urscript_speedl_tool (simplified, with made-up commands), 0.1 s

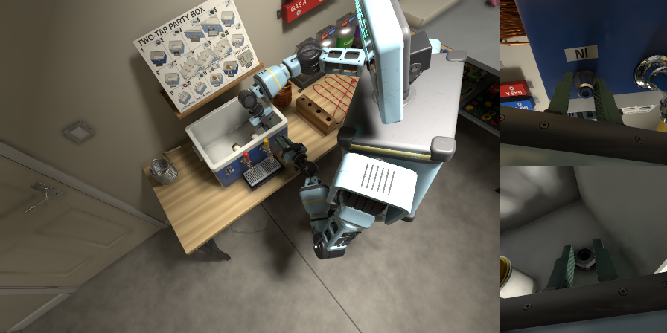R -36 920 675, 47 85 -25, 80 -29 52, 26. L 0 922 623, -54 2 84, -79 -35 -50, 29. Base. Camera 1079, -14 87 46, 99 16 0

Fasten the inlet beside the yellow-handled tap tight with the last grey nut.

right: speedl(in_tool([0.000, 0.000, 0.000, 0.00, 0.00, 0.00]), a=5)
right: rq_move(255)
left: speedl(in_tool([0.003, -0.004, 0.002, 0.01, -0.02, -1.93]), a=5)
left: rq_move(189)
set_base([0.000, 0.000, 0.00])
